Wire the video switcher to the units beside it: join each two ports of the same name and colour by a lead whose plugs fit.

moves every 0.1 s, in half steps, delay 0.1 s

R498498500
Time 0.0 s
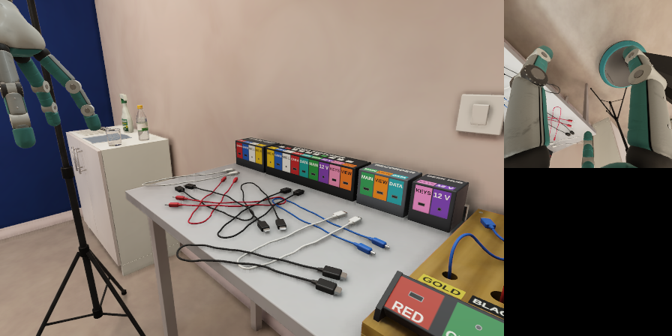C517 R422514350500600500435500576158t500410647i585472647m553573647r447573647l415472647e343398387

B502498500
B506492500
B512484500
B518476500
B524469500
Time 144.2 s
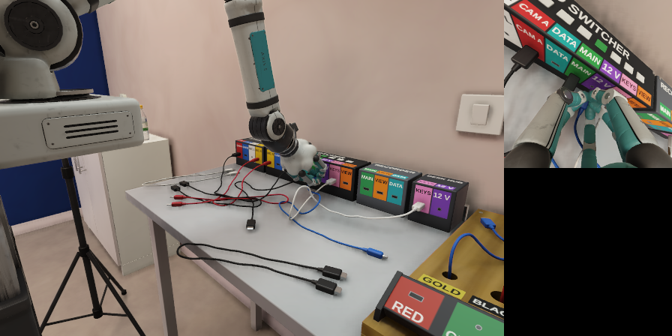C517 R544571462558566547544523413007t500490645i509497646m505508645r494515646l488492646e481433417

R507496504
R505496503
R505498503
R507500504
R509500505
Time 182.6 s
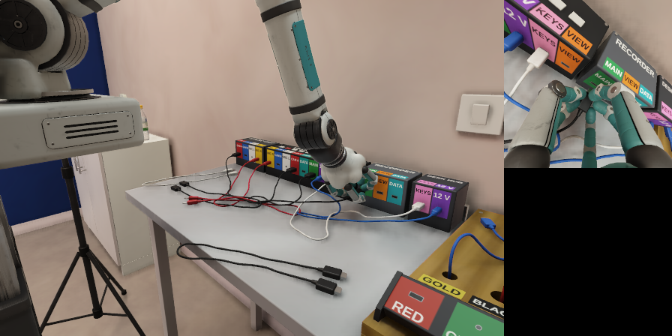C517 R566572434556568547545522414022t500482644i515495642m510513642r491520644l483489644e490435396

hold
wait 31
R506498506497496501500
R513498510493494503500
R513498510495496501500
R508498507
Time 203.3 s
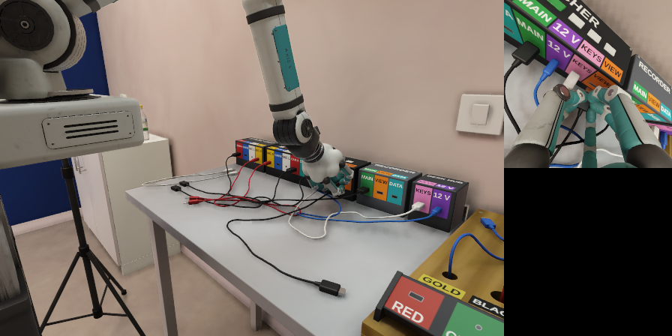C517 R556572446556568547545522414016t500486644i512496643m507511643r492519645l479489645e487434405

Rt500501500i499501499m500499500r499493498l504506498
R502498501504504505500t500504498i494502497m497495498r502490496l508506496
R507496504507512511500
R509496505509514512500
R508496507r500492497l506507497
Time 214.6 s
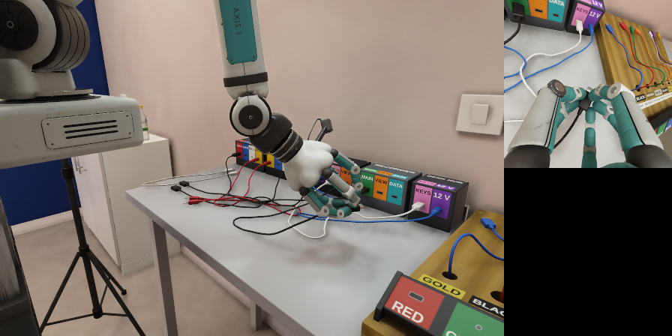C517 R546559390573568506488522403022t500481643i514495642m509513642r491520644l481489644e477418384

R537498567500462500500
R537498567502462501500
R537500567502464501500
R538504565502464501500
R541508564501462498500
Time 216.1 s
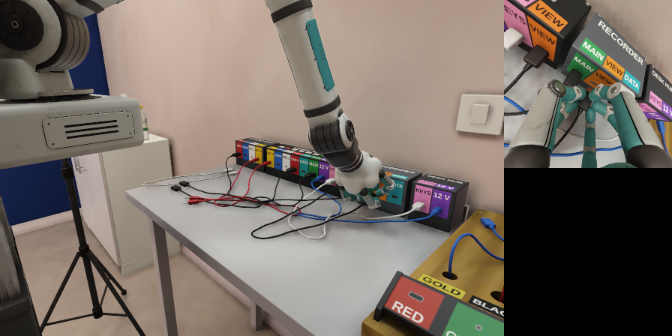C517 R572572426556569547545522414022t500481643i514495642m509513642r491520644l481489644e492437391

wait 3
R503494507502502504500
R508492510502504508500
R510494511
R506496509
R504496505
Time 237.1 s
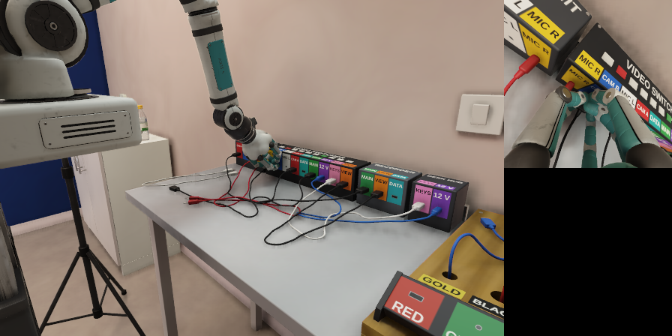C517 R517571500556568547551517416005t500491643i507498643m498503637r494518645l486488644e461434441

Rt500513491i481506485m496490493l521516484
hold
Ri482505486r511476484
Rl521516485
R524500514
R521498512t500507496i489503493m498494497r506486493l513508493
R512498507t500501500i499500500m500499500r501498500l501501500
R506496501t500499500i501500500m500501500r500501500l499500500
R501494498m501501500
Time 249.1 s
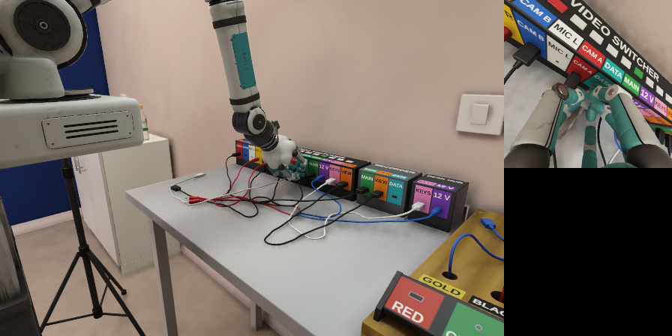C517 R532572476554570546545522413013t500486644i511496642m507509642r494517645l485489645e473431426

R505498503
R505496503i498501499
R507498504t500501500m499498499
R509500505
hold
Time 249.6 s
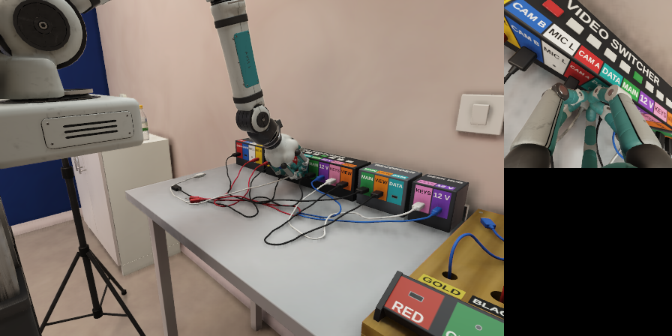C517 R533572477554571546544522413012t500487643i511496642m506509642r494517645l485489645e473432427

Rl507508496
Ri498501499m499497499
Rr501489496
hold
Rt500501500
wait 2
R508496502t500507496i490503494m494491494r507483491l515511491
R509496501t500514491i481506486m488483486r512475482l524515483
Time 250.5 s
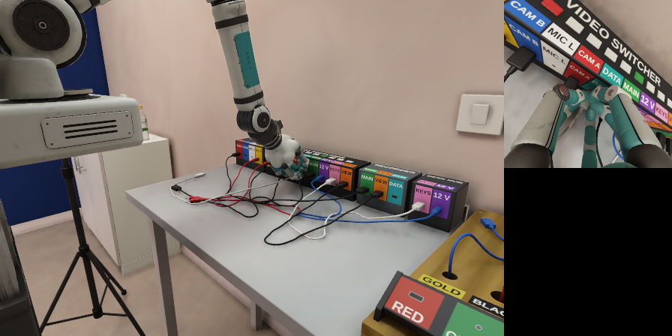C517 R533572477554571546544522413012t500487644i511496642m506509643r494517645l485489645e473432427

Rt500515490i479507484m487481483r513473480l526516480
R508498502i481506485
R510500503
R512500507r512475481
R515500509
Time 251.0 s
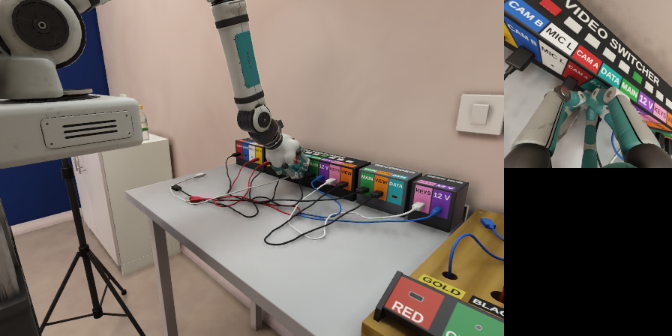C517 R534572477554571546545522413008t500490642i507498640m505509642r496515644l488488644e473432426

R519500511
R520500514
R521500515i483505487
R520502514
hold
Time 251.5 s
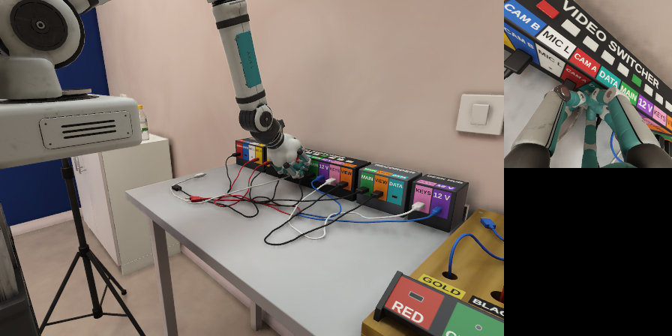C517 R535572478553571546544522413008t500490642i507498640m505509642r496515644l488488644e474432427

hold
R521500515501500498500
R525500517t500510493i487504490m490485488r510481486l519511487
R518498513t500503498i495501497m497495496r503493496l507505496
R509498508t500499500i501500500m501500500r501500500l501500500
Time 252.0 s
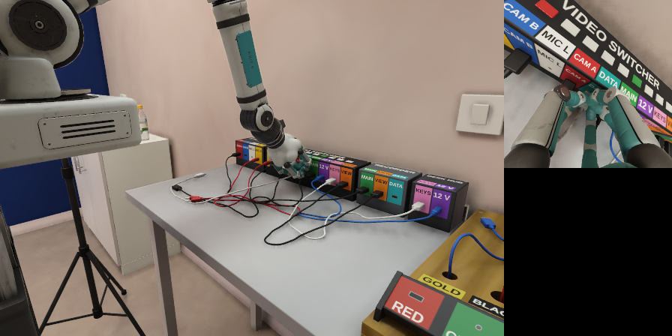C517 R535572478553572545545522413008t500490642i507498640m505509642r496515644l487488644e474433427

R503494502r501500500l499500500
R497490498t500499500i501499500m501500500r500500499
R494482494t500499500i501499500m501500500l499500500
R492474493
R489460491t500496500i505498500m503503500r498501499l497499499
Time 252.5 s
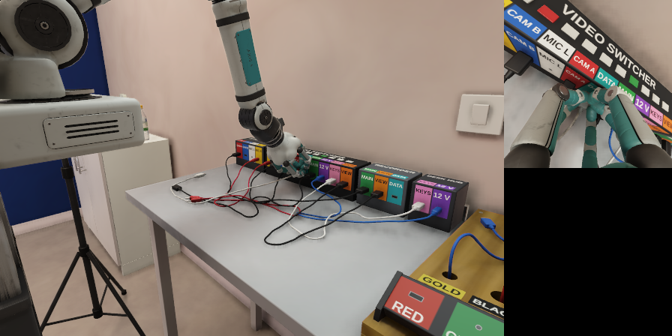C517 R535569477554571546545522413014t500487643i510497641m507511643r494518645l485487645e472429426

R483452494t500489502i512496503m507509502r493505501l490501501
R460450504t500484503i517494504m510513503r490508502l486501502
R435456515t500485503i517494504m509512503r489508502l487501502
R416474524500496500500t500490502i512496503m507508502l492501501
R405490529501494498500t500495501
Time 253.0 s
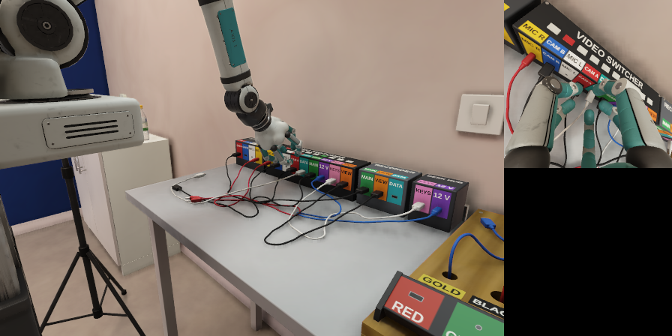C517 R521558480554571546545522414045t500469646i528491645m517524646r483526646l471489646e461419425

R403498533501494498500m502502500r498501500l498501500
R402500534500494500500t500499500
R402500534502494501500r499500500
R400498533503494499500
R401498532501494498500i501500500
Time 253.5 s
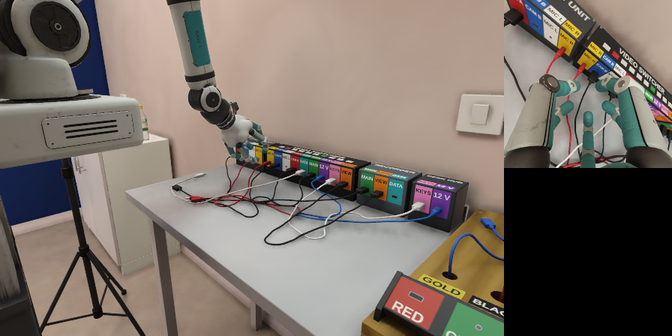C517 R495558490552570550550522416049t500467646i531490646m519526646r481526646l469490646e448417433

R403498533501494498500
R403500533502494501500
R403498533502494501500
R403498533500494500500
R401498532501492498500
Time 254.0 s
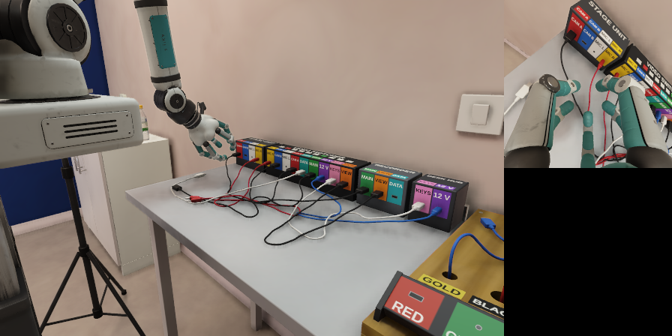C517 R469558499550569553555522419049t500467646i531490646m519526646r481526646l469490646e431417439

R400500533
R405504534502494501500
R417514529502494501500
R431524521500494500500
R451526515
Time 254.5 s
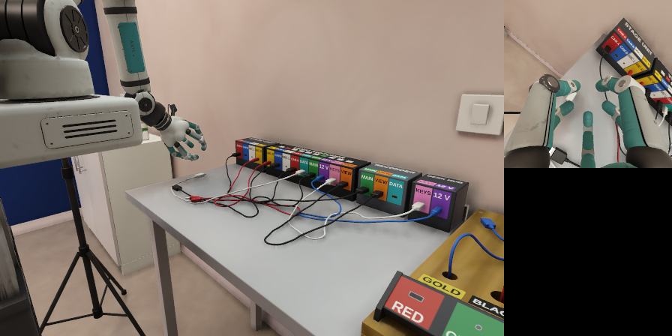C517 R446562508547568556559522422049t500467646i531490646m519526646r481526646l469490646e416421445

R470524507500496500500
R486514503
hold
hold
R500496496
R502498497
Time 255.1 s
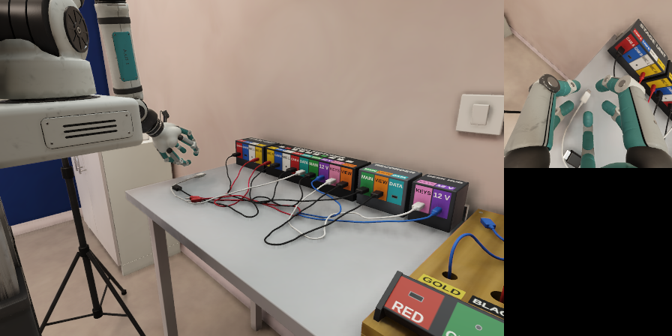C517 R442565509546568556560522423049t500467646i531490646m519526646r481526646l469490646e414424448

R513502501502506501500
R528510508502512501500
R539522512500516500500
R541536513500518500500
R528546508
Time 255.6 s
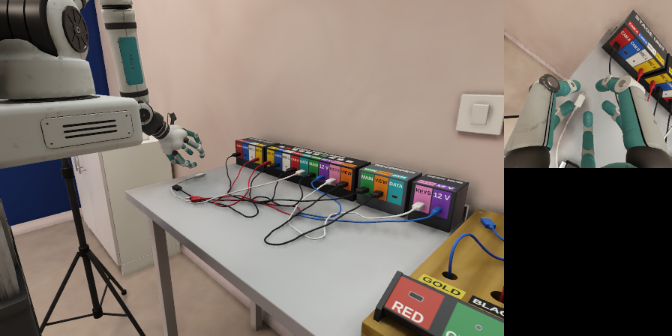C517 R449570512552568551551523417049t500467646i531490646m519526646r481526646l469490646e416429452

R512550503501504498500
R503540499
R499528497
R499514497
Rt500501500i499500500r501499500l501501500
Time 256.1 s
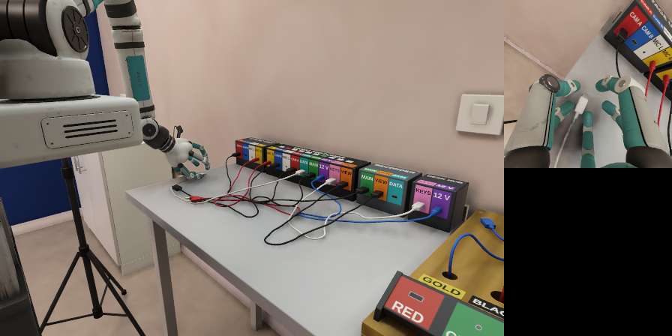C517 R451580512553568550550523416049t500467646i532490646m519526646r482526646l469489646e417438458

R498502496t500505500i496501500m497497500r502497500l503502500
R497504493t500508500i492502500m495494500r504494500l506503500
R497506493t500510501i490503501m494492501r505492501l509504501
R497504493t500511500i489504500m494491500r505491501l509504501
R496504495t500511500i489504500m493491500r500498501l501501501
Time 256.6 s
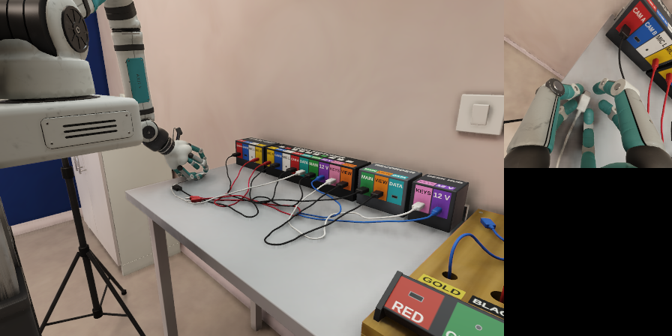C517 R450581512553568551550523417030t500478647i522493647m514519647r488520647l478491647e417439458

R496504495t500506500i494502500m497495500r496502500l496500500
Rt500504500i494502499m497496500r495502499
Rt500501499i497501498m499498499r500494499l503504499
Rt500504497i493502496m496494496r504490497l508505497
Rt500506496i491503494m494492494r506487495l511507495
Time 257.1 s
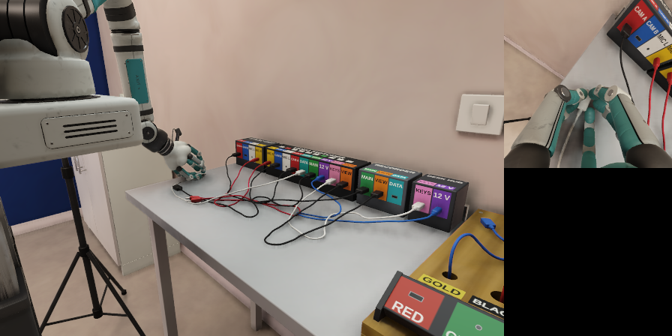C517 R449581511553568551550523417018t500486646i513496645m509512646r490519646l480490646e416439458

Rl510507495
Rt500503499i496501498m498497498r502490496l507507497
Rt500498501i502499501m502502501r497495499l500505499
Rl500505500
hold
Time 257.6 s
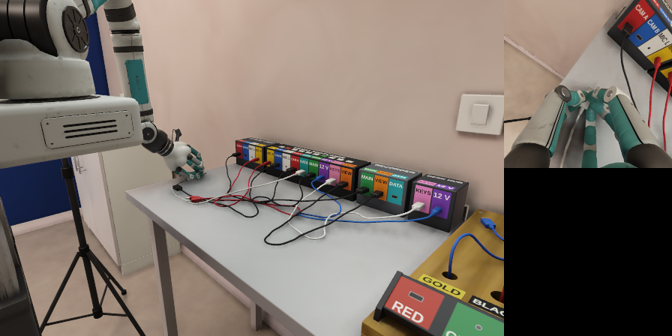C517 R449582511553568551550523417014t500487645i511496644m507511644r493518645l483489645e416439459

Rt500501499i498501499m499498499r499493498l504506498
Rt500504498i494502497m497495497r502490496l508508495
hold
Ri496501498r501491496l506507496
Rt500498501i502499501m502502501r497495499l500505499
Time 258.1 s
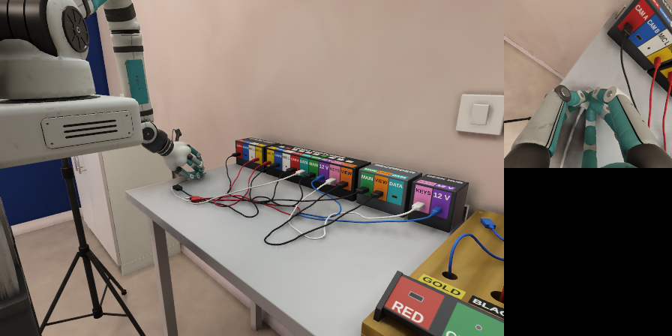C517 R449582511553568551550523417011t500489644i510497643m506509643r494517645l485490645e416439459

hold
hold
Rt500501500i498501499m500498500r499493498l504506498
Rt500504498i494502497m497495497r502490496l508508496
hold
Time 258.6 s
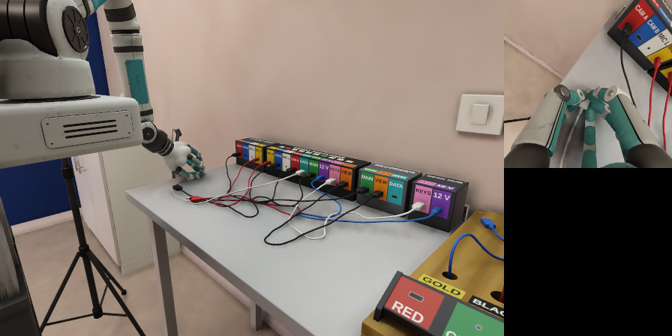C517 R449582511553568551550523417012t500488645i511497644m507510644r493517645l483490645e416439459

Ri496501498m498497498l506507497
Rt500498501i502499501m502502501r497495499l500505499
hold
hold
Rt500501500i498501499m499498500r499493498l504506498
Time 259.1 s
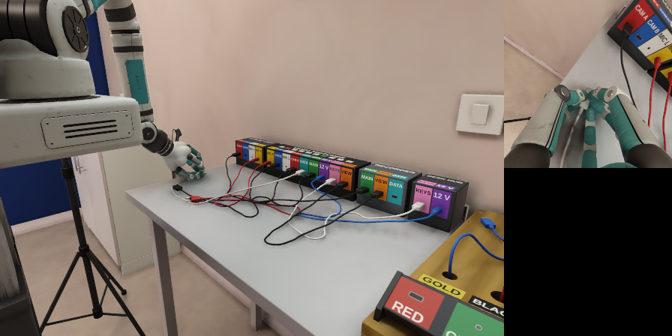C517 R449582511553568551550523417014t500487645i512496644m507511644r493518646l482489646e416439459

Rt500504498i494502497m497495498r502490496l508508496
hold
Rm498496497
Rt500498501i501499501m502501501r497495499l500505499
Ri502499501m502502501
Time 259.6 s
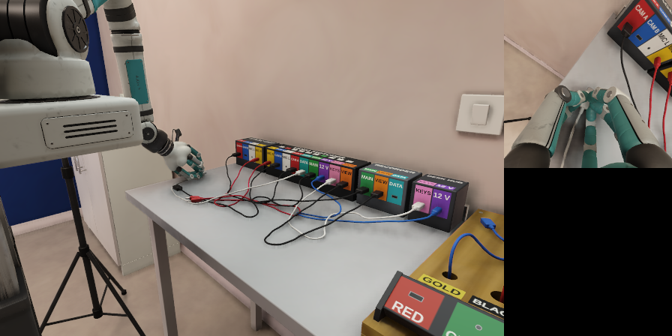C517 R449582511553568551550523417011t500488644i510497644m506509643r494517645l484490645e416439459

hold
Rt500501499i499500499m501500500r498494498l503506498
R500486496500496500500t500504498i495502497m497495497r501490496l508507496
R499468495500486500500i494502497r502490496
R500452493500476500500t500503498
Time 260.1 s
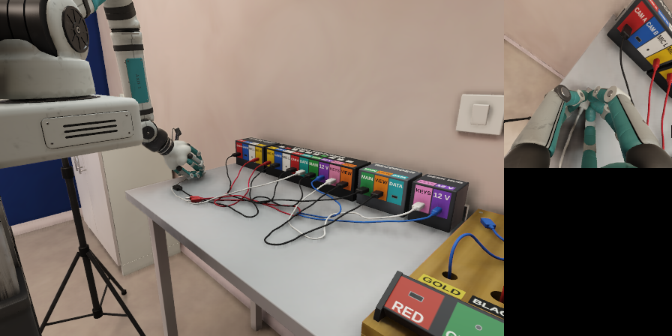C517 R449579511551568553554523419011t500489644i510497643m506509643r494517645l484489645e417436457

R498440492500468500500t500498501i502499501m502502501r497496499l500506499
R495440490500464500500
R493444489502462501500
R491450488502460501500t500501500i498501499m500498500r499493498l503506498
R492454486500460500500t500504497i494502496m497495497r502489495l508507495
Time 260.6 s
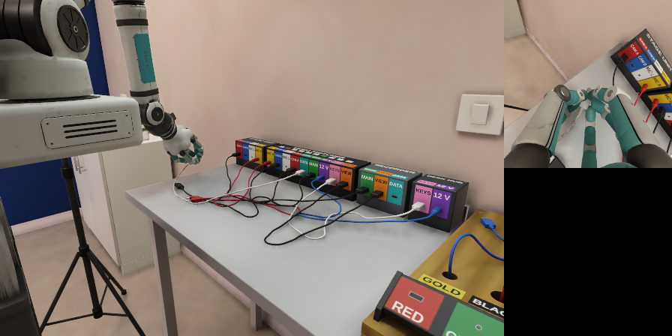C517 R447564509531568567577523440015t500487645i512496644m507511644r492518646l482490646e425422446

R492458486500462500500
R490460485500462500500t500503498
R490460482500462500500t500498502i502499502m502502502r497496500l500506500
R490460482500460500500t500498502i502499502
R490460482502460501500
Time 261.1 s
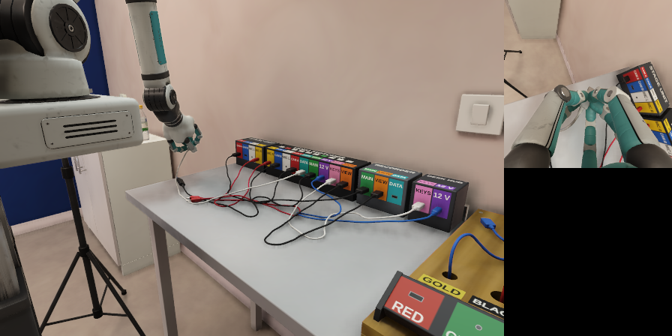C517 R444554506507568573593522471014t500487645i511496644m507511644r493518646l483490646e432413434

R489462479500460500500t500501499i498501499m500498499r499493498l503506498
R490462478500462500500t500504497i494502496m497495496r502489495l508507495
R488460477500462500500
R487458471500460500500
R488456465500460500500t500498501i502499501m502502501r497496499l500506499
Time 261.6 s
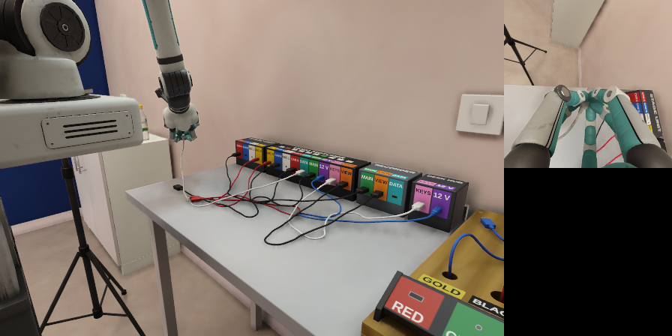C517 R440544500481568571597522505011t500489644i510497643m505509643r494517645l485489645e436406423

R490454459500460500500m503502502l499506500
R491454453499460502500
R494456448499460502500t500501500i498500499m500498500r499493498l503506498
R498458445500460500500t500504498i494502497m497495497r502489495l508507495
R501458440500460500500
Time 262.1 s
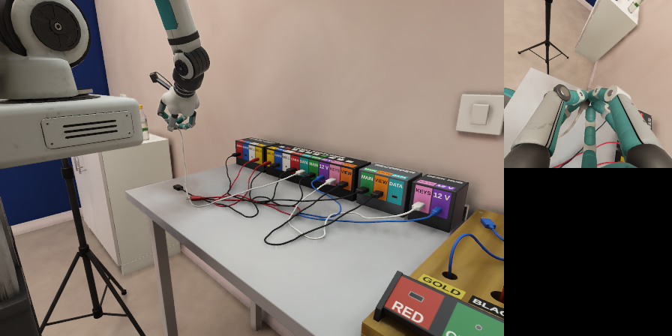C517 R438533489460568561591522535014t500487645i511496644m507510644r493518646l482490646e437401412

R505458433500460500500
R515456420500464500500t500498501i502499501m502502501r497495500l500505500
R526456411500470500500
R539456404499480502500
R551460407t500501499i498501499m500498499r499493497l503506497
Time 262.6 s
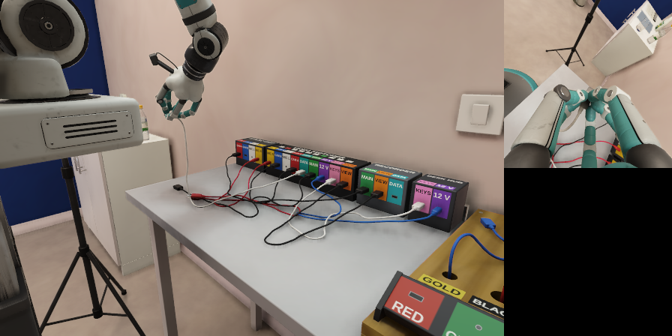C517 R444521466443568546576522562015t500487645i512496644m507511644r492518646l483490646e435396397

R564468413t500504498i494502497m497495497r502489495l508508495
R575474419500502500500
R585480430500506500500
R592486436500512500500t500498501i502499501m502502501r497496499l500506499
R592494448500520500500
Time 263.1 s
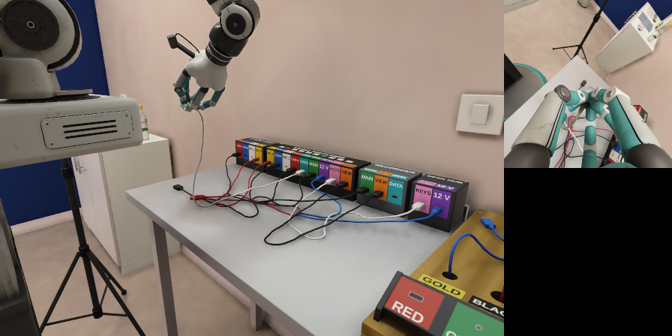C517 R464515446445568548578522558012t500488644i510497644m506510643r494517645l484489645e437396389

R586498458500530500500
R579502466500538500500t500501500i498500499m500498500r499493498l503506498
R572506469500540500500t500504498i494502497m497495498r502489496l508507496
R574510470500538500500
R580512471500538500500m497496497
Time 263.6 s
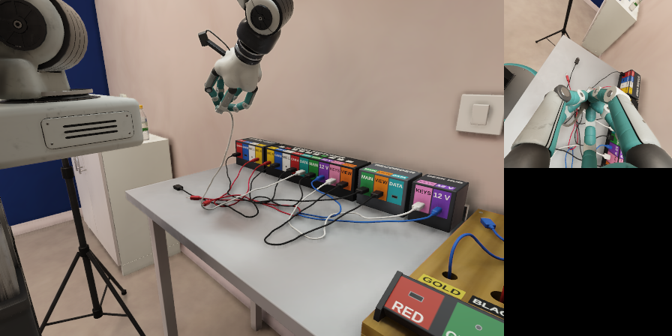C517 R486516437462568563592523531011t500489644i510497644m506509643r494517645l484489645e444397385

R584516469500538500500t500498501i502499501m502502501r497496499l500505499
R583520466500538500500
R583524466501540498500
R581526467499540497500t500501499i498501499m500498499r499493498l503506498
R577530465498538499500t500505498i494502497m497495497r502489496l508508496
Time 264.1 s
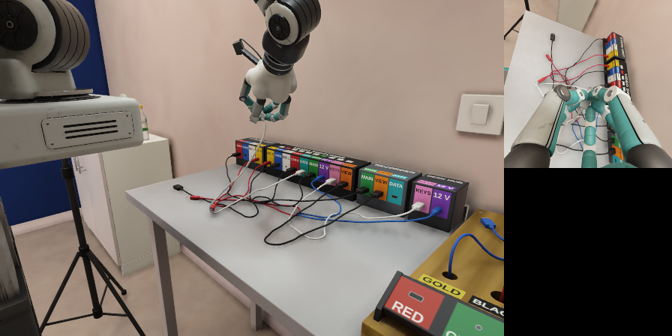C517 R509522429487568573597523497015t500487645i512496644m507511644r492518646l483490645e453401382

R576534464500538500500
R575538466500540500500
R570540465498540499500t500498501i502499501m502502502r497496500l500506500
R565542467498538499500t500501499i498500498m499498499r499492497l504507497
R561542469501538498500t500502498i496501497m498496498r501490495l506508496
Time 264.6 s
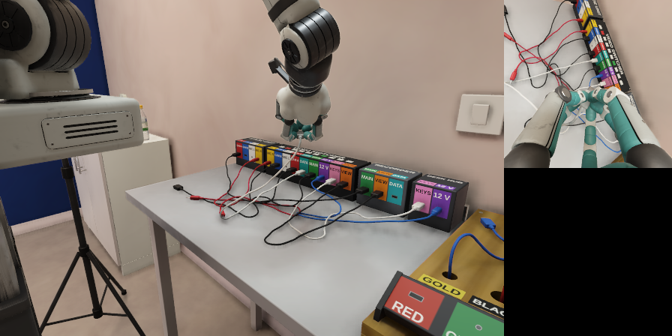C517 R529533420512568572590523463013t500488645i511497644m507510644r493518646l484490646e464407378

R560544471501540498500
R560546473498540499500r501490496
R561548476498538499500t500502499
R564552480498538499500
R569558486500538500500
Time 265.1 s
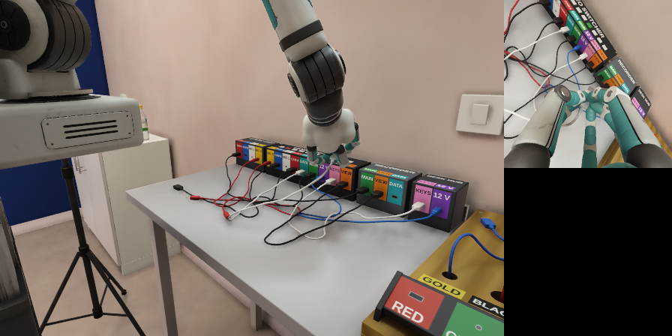C517 R547546413536568564572524434011t500489644i510497643m506509643r494517645l485489645e474415376

R574564493500538500500
R578568503498534499500t500498501i502499501m502502501r497496499l499506499
R580570515499528497500
R575566527499522497500t500498501
R569558530498516499500t500501500i498500500m500498500r499493498l503506498
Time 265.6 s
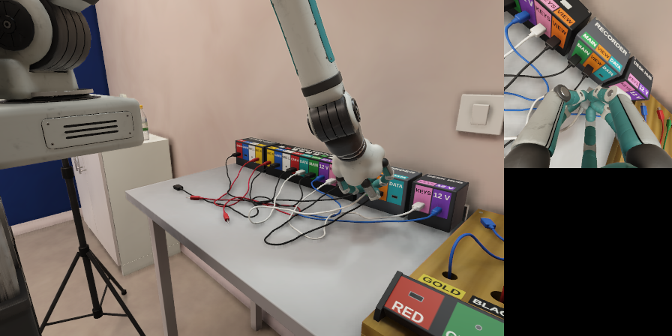C517 R569565414552568551551524417015t500487645i512496644m507511644r492518646l482490646e489431381

R555544529498512499500t500504498i494502497m497495497r502489495l508507496
R539530524501508498500
R521516515
Rt500498501i502499501m502502501r497495499l500506499
hold
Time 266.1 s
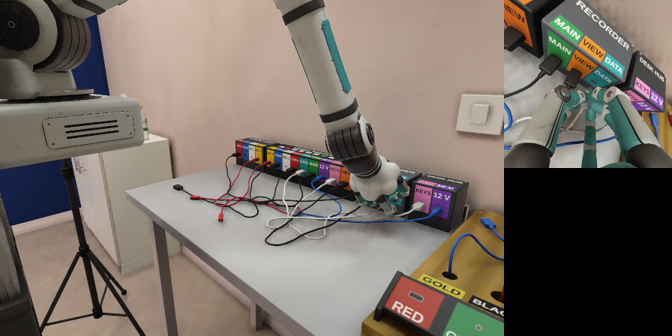C517 R578573419556568548545524414011t500489644i510497644m506510643r494517645l485489645e494440385

R498496499
Rt500501500i498500499m500498500r499493498l503506498
Rt500504498i494502497m497495497r502490496l508507496
hold
R497498501r502490496
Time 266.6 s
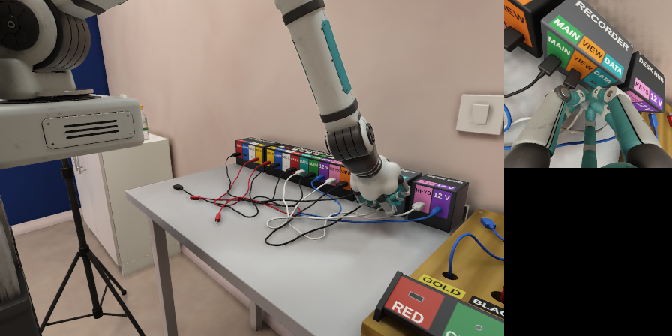C517 R578572419556568548545523414012t500488644i510497644m506509643r493517645l484489645e494440385

Rt500498501i502499501m502502502r497495500l499506500
hold
Rr497495499
Rt500501500i499500500m500499500r499494498l503506498
Rt500504498i494502497m497495497r502490495l508507496
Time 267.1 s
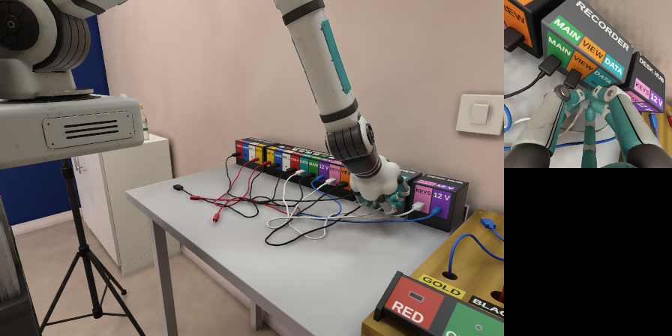C517 R578572419556568548545523414015t500487645i512496645m507511645r492518646l482490646e494440385

Rr503489495l508507495
Rm498496497
Rt500498501i502499501m503502501r497495499l500506499
hold
hold
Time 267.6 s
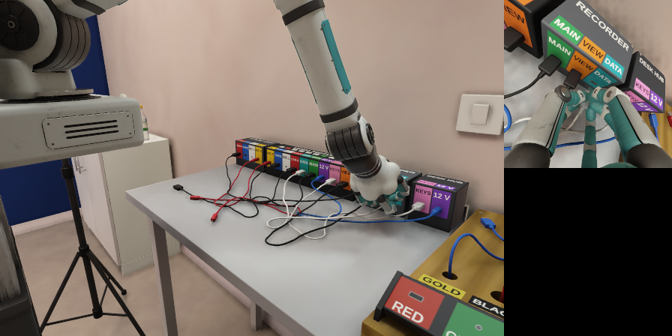C517 R578572419556568548545523414014t500487645i512496645m507511644r493518646l483489646e494440385

Rt500501499i498501498m499498499r500493497l503507497
Rt500504497i494502496m496495496r502489495l508508495
Rm497495497
Rt500502499i496501498m498497498r501491496l506507497
Rt500498502i502499502m502502502r497495500l500505500
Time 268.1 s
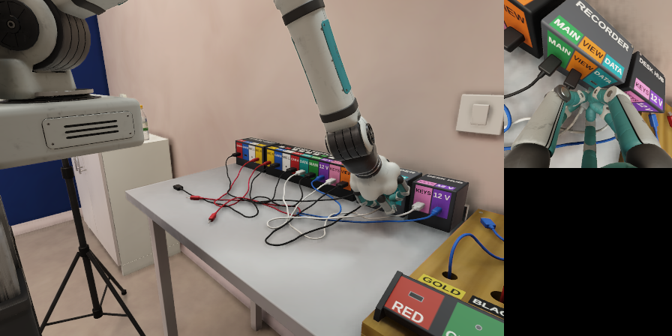C517 R578572419556568548545523414011t500489644i510497643m506509643r494517645l485489645e494440385

hold
Ri502499501r497495499l500506499
Rt500502499i498501499m500498499r500492497l503507498
Rt500505497i494502496m497495496r503489494l508508495
Rt500504497m497495497
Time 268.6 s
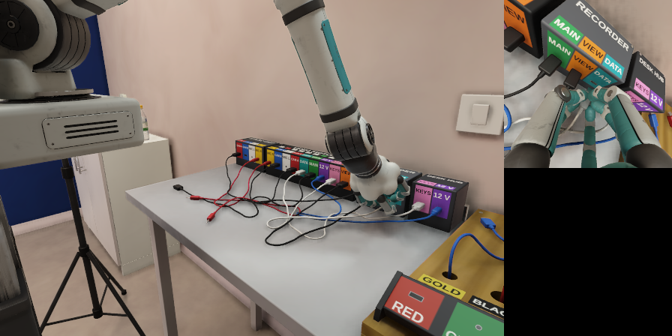C517 R578572419556568548545523414012t500488645i511497644m506510643r493517646l483490646e494440385

Rt500502498i496501497m498497498r501491496l506507496
Rt500497501i502499501m502502501r497496499l499506499
Rm503502502l499506500
hold
Rt500502500i498501499m500498500r500492498l504506498
